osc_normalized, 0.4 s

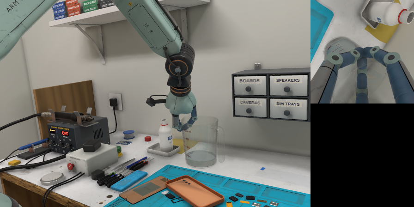R 555 -105 907, 40 31 -86, 90 5 43, 0, tips 0 -4 146, 6 5 146, -11 6 146. Camera -174 -573 1147, 78 60 -18, 60 -80 -9

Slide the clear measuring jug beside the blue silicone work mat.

[0.012, 0.071, -0.008, -0.001, -0.001, -0.050, 1.00, 0.000, -0.028, 0.022, 0.036, 0.024, 0.026, -0.034, 0.020, 0.022]
